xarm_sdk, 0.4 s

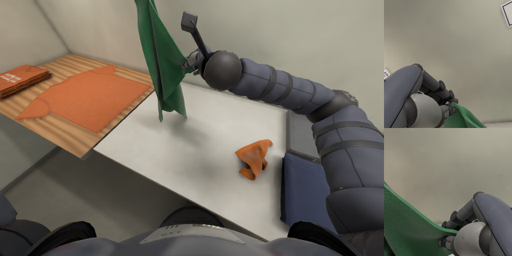R 566 22 360, 52 64 -56, 85 -49 22, 0, tips 14 40 125, 22 51 126, 5 51 127, -12 47 122, -28 49 110. L 611 128 529, 51 -21 -84, -86 -1 -52, 0, tips 14 -47 123, 22 -57 127, 5 -48 122, -12 -47 121, -28 -49 109. Base. Head 0 52. Camera 126 0 567, 62 0 -78, 0 -100 0
right.set_servo_cartesian([565.6, 22.1, 360.4, 158.6, -52.8, 77.5])
right.set_gripper_position(0)
right.move_thumb(13.9, 39.6, 125.5)
right.move_index(21.6, 51.5, 126.0)
right.move_middle(4.8, 50.8, 126.6)
right.move_ring(-12.4, 47.2, 122.0)
right.move_little(-28.0, 49.4, 109.6)
left.set_servo_cartesian([611.0, 127.7, 529.5, -148.3, -10.6, -95.8])
left.set_gripper_position(0)
left.move_thumb(14.5, -47.2, 123.0)
left.move_index(22.1, -56.5, 127.2)
left.move_middle(4.7, -47.7, 122.0)
left.move_ring(-12.4, -47.3, 121.3)
left.move_little(-27.6, -48.8, 109.4)
base.move(0.0, 0.0, 0.0)
head.move(0.0, 51.6)

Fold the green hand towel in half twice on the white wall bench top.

right.set_servo_cartesian([544.0, -3.2, 382.0, 156.4, -44.0, 83.5])
right.move_thumb(19.6, 80.0, 103.3)
right.move_index(19.1, 28.6, 115.0)
right.move_middle(4.8, 37.7, 118.7)
right.move_little(-27.9, 49.3, 109.6)
left.set_servo_cartesian([581.4, 136.0, 526.6, -150.3, -9.8, -96.8])
left.move_thumb(19.9, -78.2, 104.7)
left.move_index(19.1, -31.2, 115.6)
left.move_middle(4.9, -44.7, 120.7)
left.move_ring(-12.4, -48.0, 122.1)
left.move_little(-27.6, -49.2, 108.6)
